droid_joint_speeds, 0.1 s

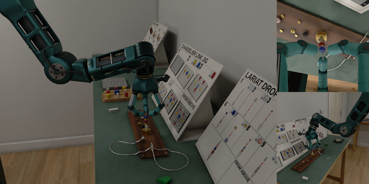R joints 14 22 84 39 -104 95, 507 -40 80, 3 -4 -100, -15 -99 4, 20, tips 0 -18 136, 16 9 136, -16 9 136. Torso joints 792. Camera 344 -913 505, 14 92 -35, 99 -16 -2

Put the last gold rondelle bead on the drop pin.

[-0.33, -0.13, 0.43, 0.00, 0.00, 0.48, 0.87, 0.000, 0.000, 0.000, 0.000, 0.000, 0.000, 0.000, 0.000, 0.000, 0.000]
